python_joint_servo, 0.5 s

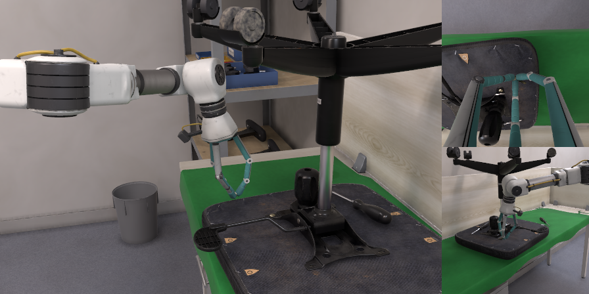R joints 91 33 -99 82 80 -75 -1, 736 -198 109, 18 -4 -98, 60 79 8, 3, tips 0 -8 199, 7 4 199, -7 4 199. Torso joints 329. Base. Camera 411 -1293 626, 25 91 -33, 96 -28 -5
arm.servo_j([1.593, 0.578, -1.733, 1.429, 1.398, -1.302, -0.024])
arm.gripper.move(0.003)
arm.move_thumb(0.000, -0.008, 0.199)
arm.move_index(0.007, 0.004, 0.199)
arm.move_middle(-0.007, 0.004, 0.199)
torso.move(0.329)
base.move(0.000, 0.000, 0.000)

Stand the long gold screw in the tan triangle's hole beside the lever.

arm.servo_j([1.629, 0.708, -1.832, 1.718, 1.164, -1.217, -0.433])
arm.gripper.move(0.001)
arm.move_thumb(0.000, 0.003, 0.195)
arm.move_index(-0.007, -0.004, 0.192)
arm.move_middle(0.007, -0.004, 0.193)
torso.move(0.330)
